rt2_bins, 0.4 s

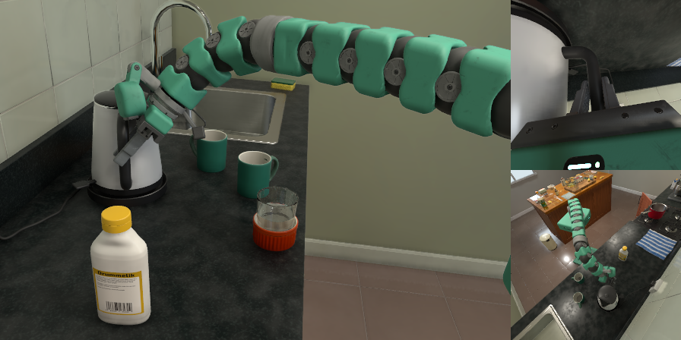R 687 -560 138, 66 8 -75, -5 100 6, 22. Camera 632 260 512, -23 -87 -44, -97 22 6

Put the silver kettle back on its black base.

0 128 128 123 132 128 126 255
